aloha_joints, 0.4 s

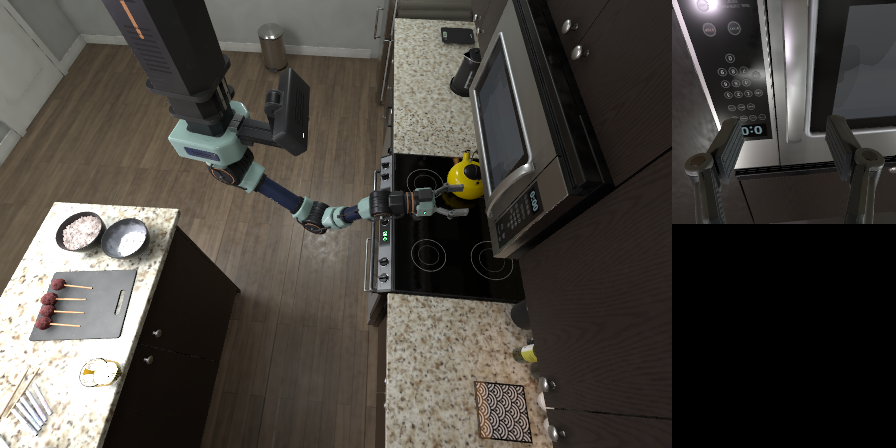R joints 4 48 94 25 -46 -15, 727 22 1479, 96 24 14, -24 97 0, 69. Torso joints 478. Base. Camera 500 -544 2277, -12 44 -89, 97 26 0
[0.067, 0.842, 1.634, 0.430, -0.811, -0.262, 0.72, 0.478, 0.000, 0.000, 0.000]

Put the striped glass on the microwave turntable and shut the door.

[0.017, 0.956, 1.381, 0.431, -0.661, -0.309, 0.50, 0.478, 0.000, 0.000, 0.000]
